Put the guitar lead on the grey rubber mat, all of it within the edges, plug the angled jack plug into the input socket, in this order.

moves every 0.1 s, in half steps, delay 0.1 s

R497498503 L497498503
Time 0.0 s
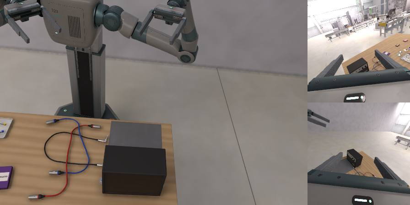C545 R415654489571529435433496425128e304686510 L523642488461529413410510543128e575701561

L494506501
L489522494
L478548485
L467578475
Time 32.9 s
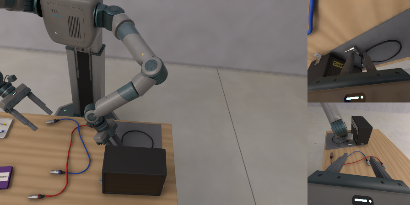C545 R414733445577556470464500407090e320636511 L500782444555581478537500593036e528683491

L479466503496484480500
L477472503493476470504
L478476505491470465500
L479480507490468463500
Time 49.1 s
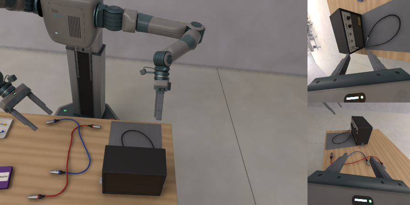C545 R414733445577556470464500407090e320636511 L537726457501576435499565576070e580679574

hold
hold
hold
hold
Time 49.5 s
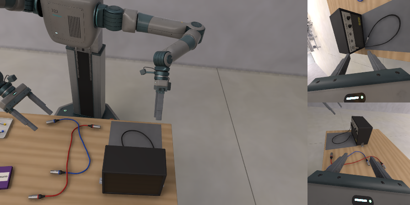C545 R414733445577556470464500407090e320636511 L537726457501576435499565576070e580679574

done
